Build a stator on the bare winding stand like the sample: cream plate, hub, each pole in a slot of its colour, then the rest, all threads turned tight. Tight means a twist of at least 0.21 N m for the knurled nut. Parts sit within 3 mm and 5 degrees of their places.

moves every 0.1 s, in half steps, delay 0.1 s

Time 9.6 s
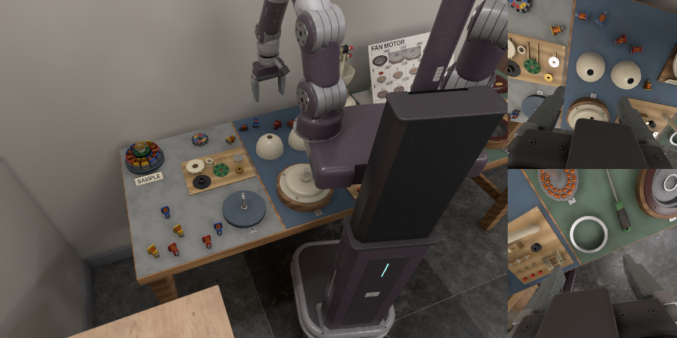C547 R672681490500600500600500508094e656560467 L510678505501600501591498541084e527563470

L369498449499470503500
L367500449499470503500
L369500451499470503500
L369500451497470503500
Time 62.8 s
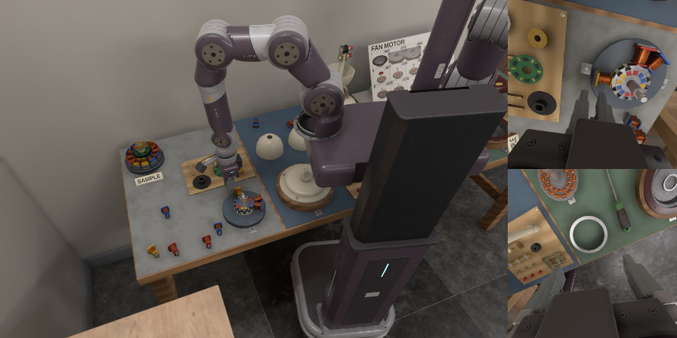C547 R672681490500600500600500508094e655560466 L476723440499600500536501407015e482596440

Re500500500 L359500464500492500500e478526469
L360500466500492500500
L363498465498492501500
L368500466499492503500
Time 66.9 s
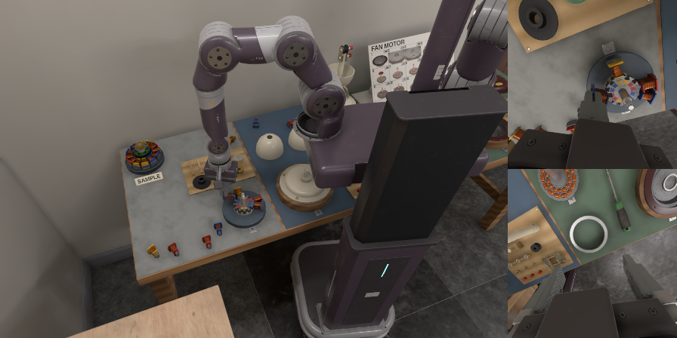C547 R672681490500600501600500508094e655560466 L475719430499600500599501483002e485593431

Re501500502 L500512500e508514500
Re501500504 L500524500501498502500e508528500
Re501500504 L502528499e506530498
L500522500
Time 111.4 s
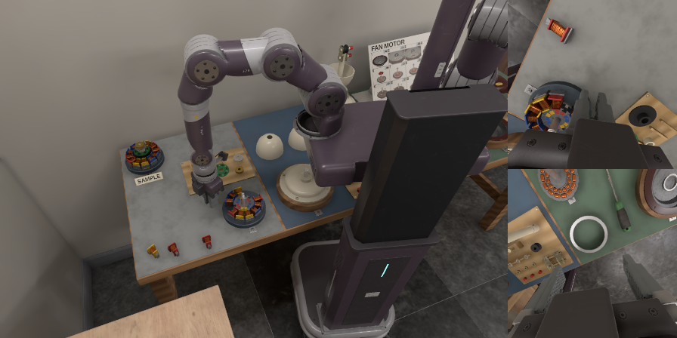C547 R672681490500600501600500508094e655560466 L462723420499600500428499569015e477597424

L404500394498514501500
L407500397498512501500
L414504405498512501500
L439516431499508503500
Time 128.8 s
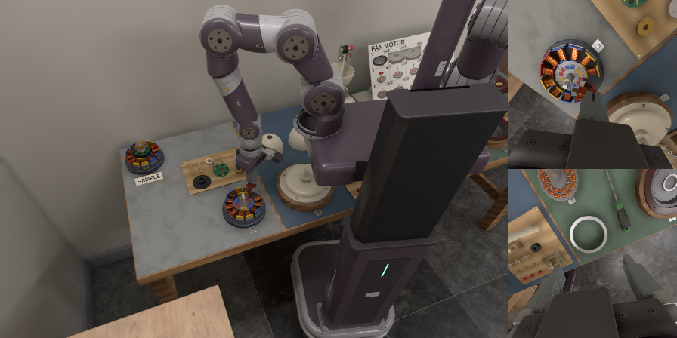C547 R672681490500600501600500508094e655561466 L499714438499600499561501579002e486587438

L508528506
hold
L500500500
hold
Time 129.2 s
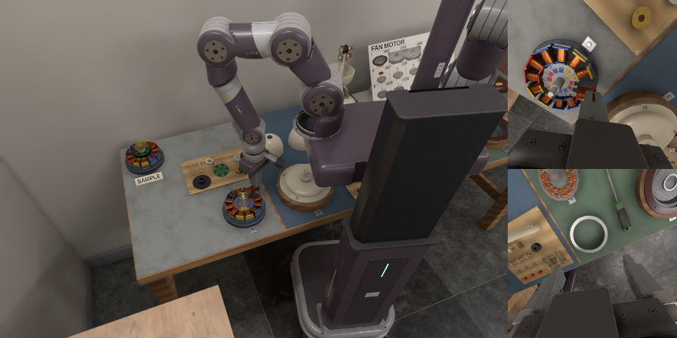C547 R672681490500600501600500508094e655561466 L500719439499600500564500577002e484594440

L500500500
L498512501
L498526501
L498530501
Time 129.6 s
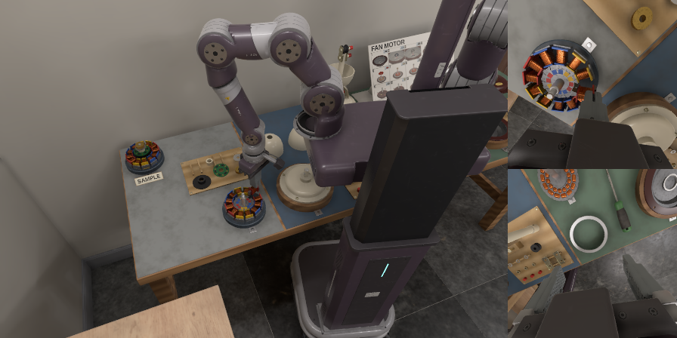C547 R672681490500600501600500508094e655561466 L500721439499600500564500577002e483595441

L500524500
L502514499
hold
hold
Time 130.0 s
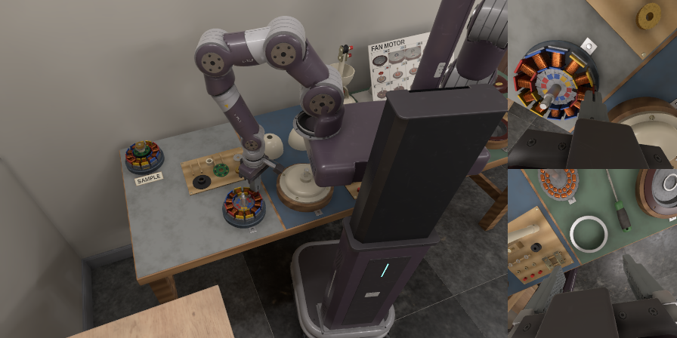C547 R672681490500600501600500508094e655561466 L500726439499600500564500577002e481601441

hold
L500506500
L500514500
L500514500
L500506500500498500513
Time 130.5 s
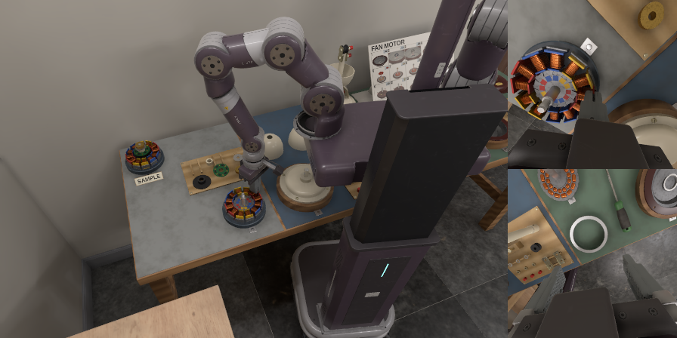C547 R672681490500600501600500508094e655561466 L500728439499600500564500577002e481603441

hold
hold
hold
L500496500
L494478502
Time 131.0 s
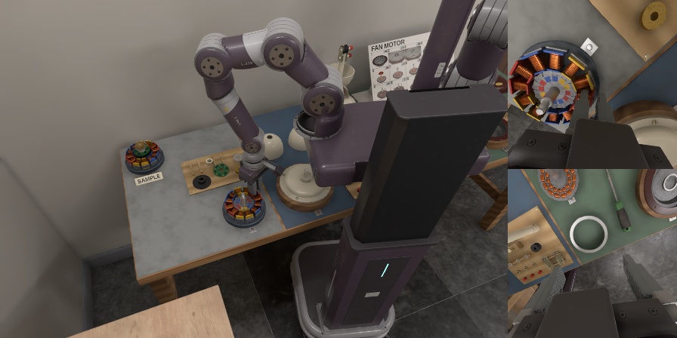C547 R672681490500600501600500508094e655561466 L500728439499600500563500577015e480604441

L482462508
L448470522
L413488538500502500529
L395498545
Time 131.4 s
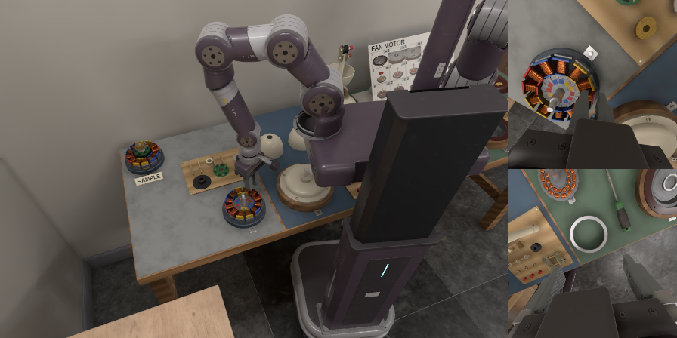C547 R672681490500600501600500508094e655561466 L495723442499600500564500577015e482597443

L391500547
L392500544
L392500544
L394502543
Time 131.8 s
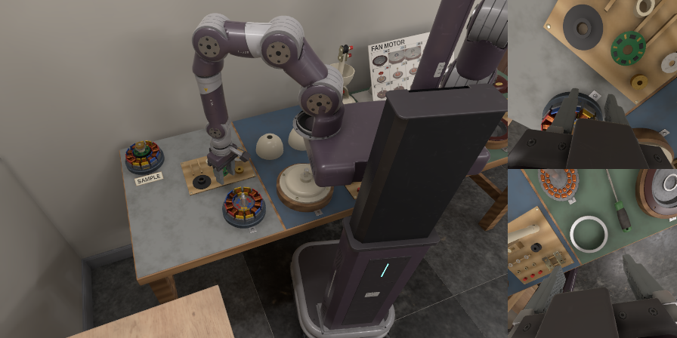C547 R672681490500600501600500508094e655561466 L472723451500600500564500577044e480596449

L402510543501500502500
L432524530
L467536515
L489526505
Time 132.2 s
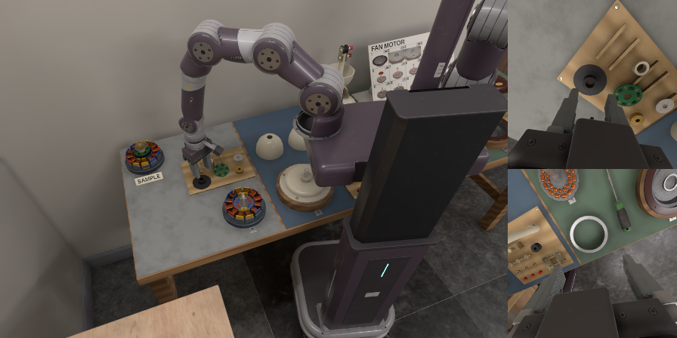C547 R672681490500600501600500508094e655561466 L452725460500600500564500577044e476603453

hold
hold
hold
hold
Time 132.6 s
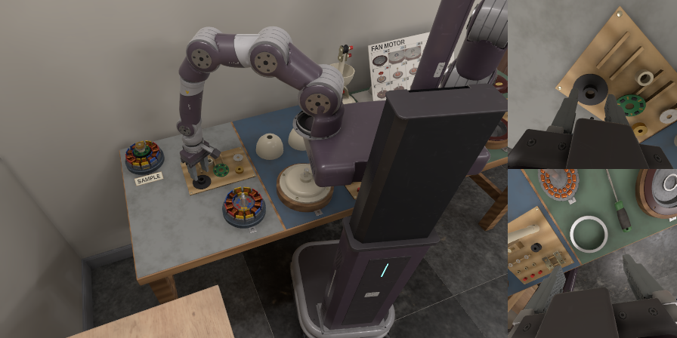C547 R672681490500600501600500508094e655561466 L450729461499600500564500577044e475606454

hold
hold
L503498497
hold
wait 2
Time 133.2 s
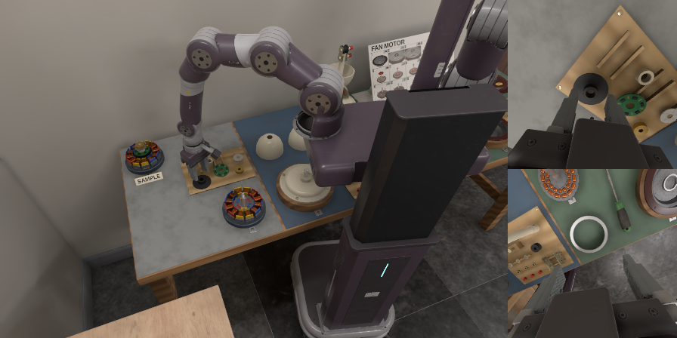C547 R672681490500600501600500508094e655561466 L451729460499600500564500577044e475606454

L503514497
L504530492
L504536492
L503528497
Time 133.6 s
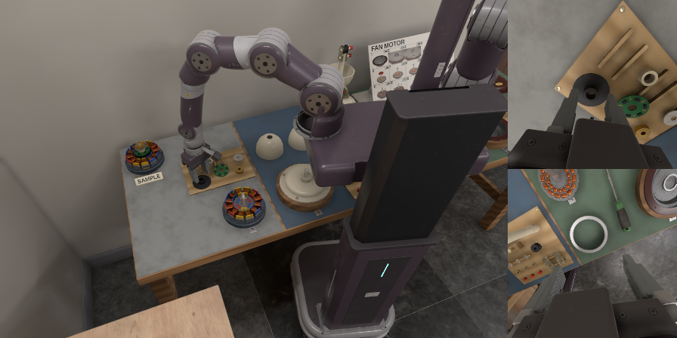C547 R672681490500600501600500508094e655561466 L451732460499600500564500577044e474609453

L502516499
L502506499
hold
hold
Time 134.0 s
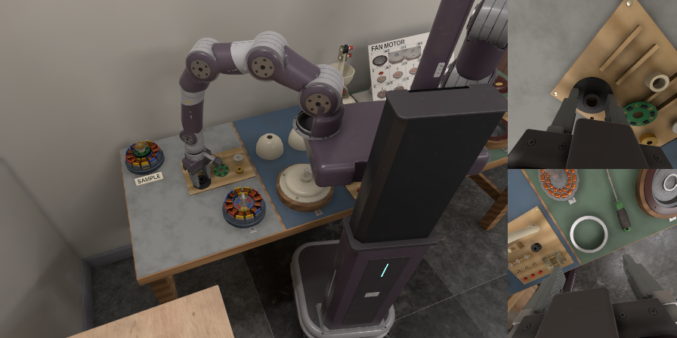C547 R672681490500600501600500508094e655561466 L451737459499600500564500577044e473613453

L502498499500500500478
hold
hold
hold
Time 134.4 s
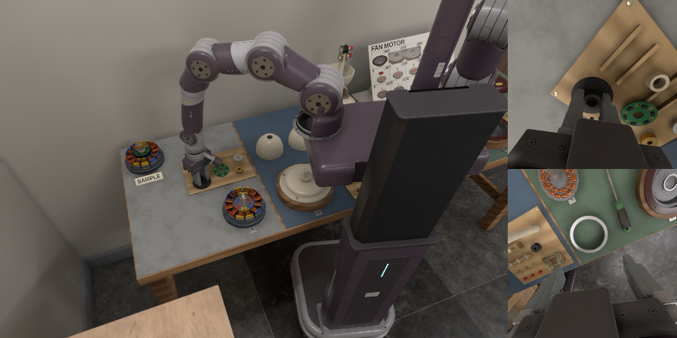C547 R672681490500600501600500508094e655561466 L451737459499600500564500577027e473613453

L502494499
L502474499500500500493
L502448499500500500504
L503416497
L512400492
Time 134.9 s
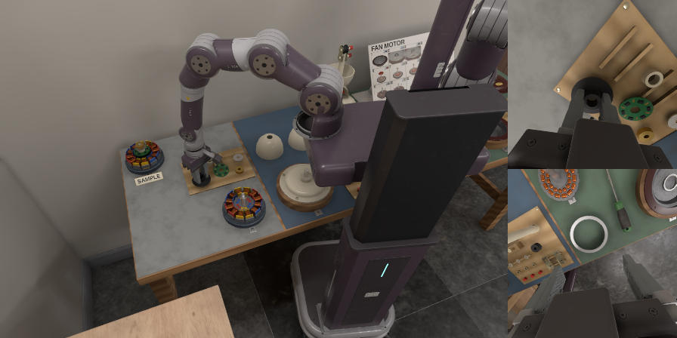C547 R672681490500600501600500508094e655561466 L451731459499600500564500577027e474608453

L537412472
L564440451
L584468434e520454458
L591490428
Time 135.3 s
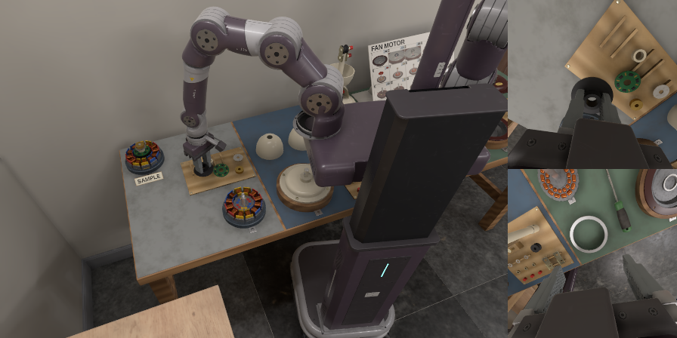C547 R672681490500600500600500508094e655561466 L458714454498600501564501577027e480591449

L593500427
L589502430
L573500444
L553500461
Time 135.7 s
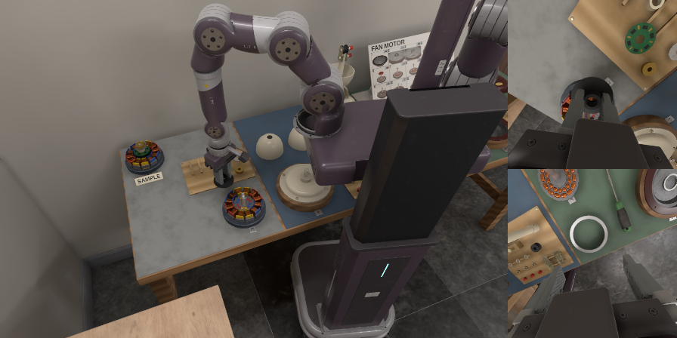C547 R672681490500600500600500508094e656560467 L477713439499600500564501577027e483587438

L528500481
L511500495
hold
L500498500
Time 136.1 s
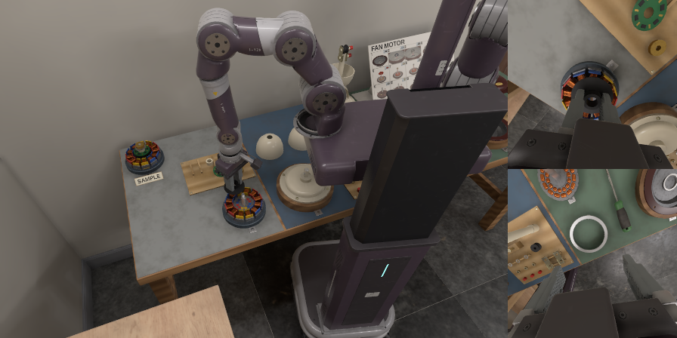C547 R672681490500600501600500508094e656560467 L484714433499600500564501577027e485587433

L503498497
L517498486
L530500476
L535508472
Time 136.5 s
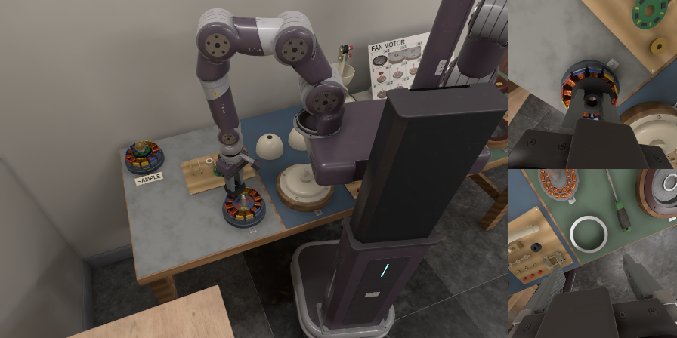C547 R672681490500600501600500508094e656560467 L485714432499600500564500577027e485587432

L532518475
L519526486
L507528496
L500526500
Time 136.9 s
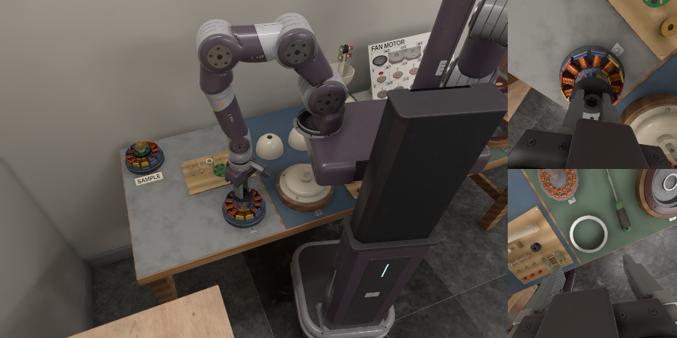C547 R672681490500600501600500508094e656560467 L491717427499600500564500577027e484591426

L501522502
L501526502
L502530499
L500528500
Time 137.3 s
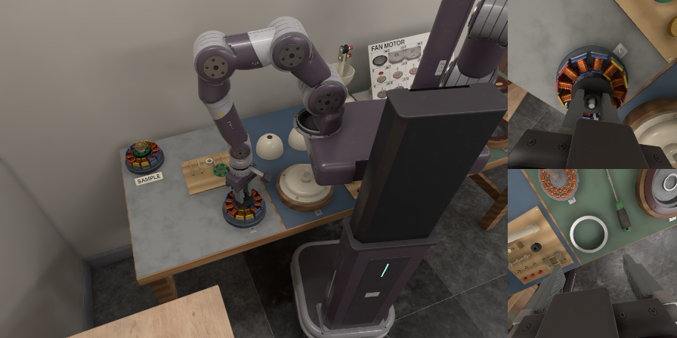C547 R672681490500600501600500508094e656560467 L491723427499600500564501577027e482597426

L500520500
L503512501
hold
hold
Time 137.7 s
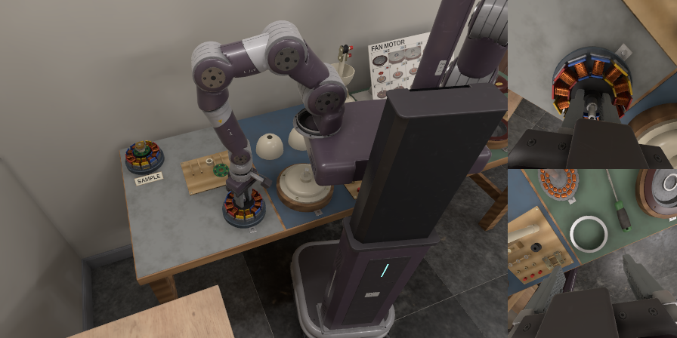C547 R672681490500600501600500508094e656560467 L491728427499600500564500577027e480602426

hold
L502498499500500500510
L502498499500500500509
hold
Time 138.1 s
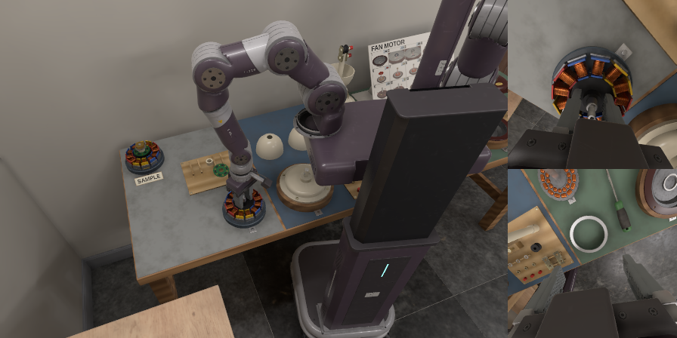C547 R672681490500600501600500508094e656560467 L491728427499600500564501577037e480602426

hold
L500494500
L500472500
L499450504
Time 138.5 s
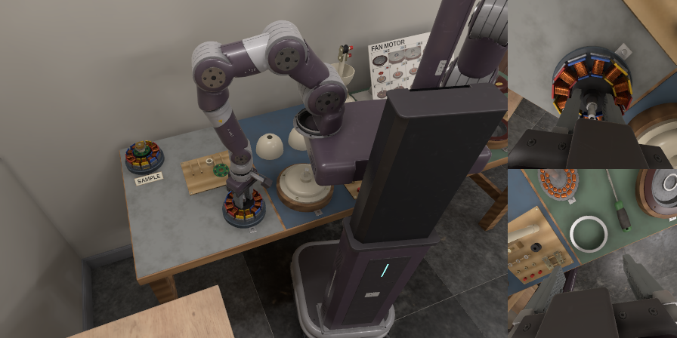C547 R672681490500600501600500508094e656560467 L491727427499600500564501577036e480601426

L492440521500504500500
L480444544500508500500
L464464572500512500500
L452486595500516500540
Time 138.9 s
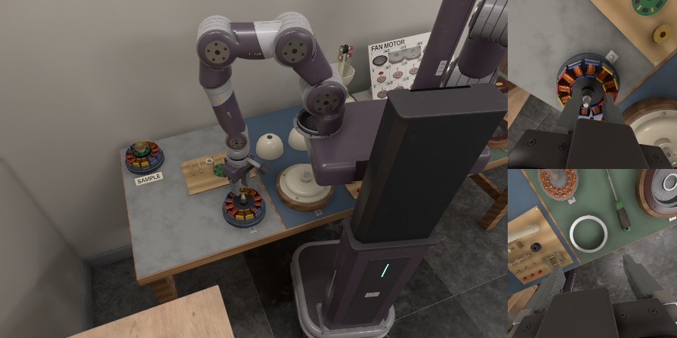C547 R672681490500600501600500508094e655560467 L488716433499600500567501574036e484590431

L445498607500518500500
Re499500498 L444500610502518499500e493502592
L445502607502518499500e498510580
L447510600502518499500
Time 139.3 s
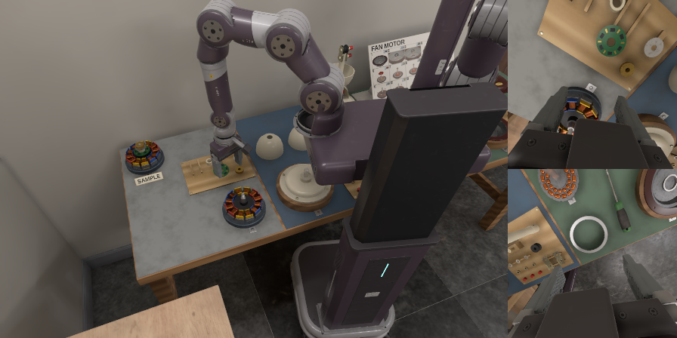C547 R672681490500600501600500508094e655560466 L477715456499600500576501565076e484588451

L457536583500514500500
L468560565501510502500
L484568536501506502500
L496558514
